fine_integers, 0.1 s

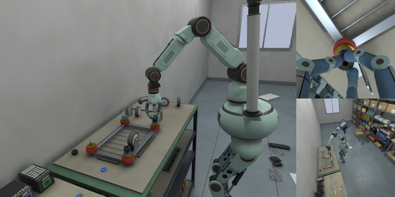R 423 297 109, 0 0 -100, 43 -90 0, 19, tips 0 -15 143, 17 -4 143, -6 20 144. Base. Camera 18 1272 607, 39 -86 -34, -92 -40 -4
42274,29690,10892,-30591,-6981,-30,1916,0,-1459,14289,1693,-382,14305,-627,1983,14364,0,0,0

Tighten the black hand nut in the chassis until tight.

42109,29526,11192,-30215,-8725,48,2945,0,-2559,14589,2293,1018,14605,-2027,1483,14564,-2,-10,0
